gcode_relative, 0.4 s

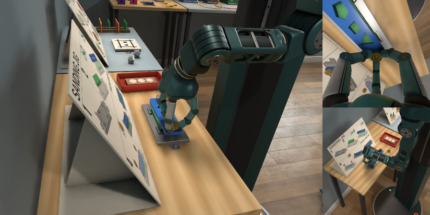R 119 -297 53, 1 -1 -100, 79 61 0, 21, tips 0 -19 150, 17 10 150, -16 9 149. Base. Camera 673 -388 432, -86 8 -51, 5 100 9

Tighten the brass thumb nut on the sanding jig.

G91 G1 X-0.3 Y-0.4 Z0.5 A0.1 B0.2 C-37.2 S0.0
M100 (thumb) 0.0 -20.7 16.8
M100 (index) 23.8 13.9 28.4
M100 (middle) -22.8 12.9 25.4
